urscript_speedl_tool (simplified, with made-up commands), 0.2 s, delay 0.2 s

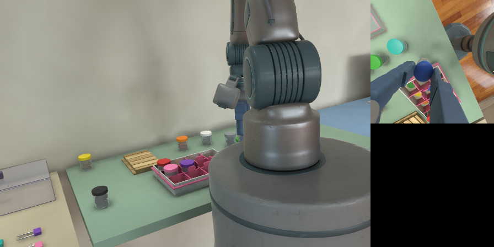R 151 345 1032, -3 99 -11, -35 -11 -93, 39. Base. Camera 482, -3 28 96, 100 10 0

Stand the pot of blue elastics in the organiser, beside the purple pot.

speedl(in_tool([-0.215, 0.095, 0.034, 0.03, -0.02, -0.05]), a=5)
rq_move(160)
set_base([0.000, 0.000, 0.00])
